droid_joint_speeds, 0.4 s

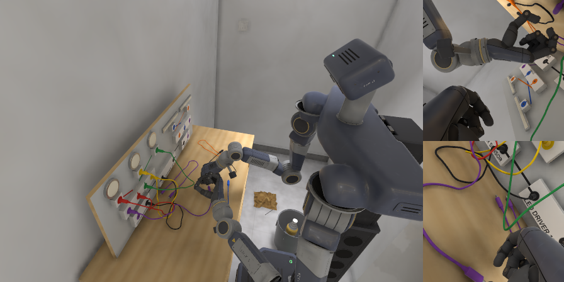R joints 37 5 -47 107 3 -72 -12, 464 -145 32, 5 -13 -99, 94 35 0, 11, tips 18 29 107, 18 66 108, 6 44 75, -10 40 66, -21 39 59. L joints 73 40 -115 106 -10 17 -51, 474 4 216, 92 -35 19, 35 94 0, 11, tips 18 -28 107, 17 -65 108, 6 -43 74, -10 -40 66, -21 -39 59. Torso joints 637. Base. Camera 302 626 878, 16 -79 -59, -98 -21 2

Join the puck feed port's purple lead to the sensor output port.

[0.03, -0.14, 0.04, -0.18, -0.02, 0.26, -0.15, 0.92, 0.000, 0.012, 0.001, -0.001, -0.009, 0.002, 0.000, 0.000, 0.000, 0.000, 0.000, 0.000, 0.000, 0.000, 0.000, 0.00, 0.00, 0.00, 0.00, 0.00, 0.00, 0.00, 0.88, 0.000, 0.000, 0.000, 0.000, 0.000, 0.000, 0.000, 0.000, 0.000, 0.000, 0.000, 0.000, 0.000, 0.000, 0.000, 0.000, 0.000, 0.000, 0.000]
